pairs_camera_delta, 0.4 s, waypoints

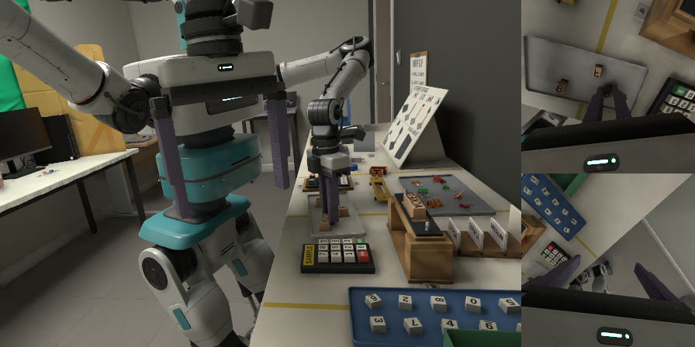R -32 24 414, 11 95 28, -88 23 -42, 128. L 176 106 812, 12 95 29, 30 24 -92, 21. Base. Camera 378, -12 -95 -29

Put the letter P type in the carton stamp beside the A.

L: position x=+2 y=-85 z=-47 rotation rx=+1.6 ry=+11.2 rz=+3.4 grip=-7 | base forward=+0 left=+0 turn_left=+0.0
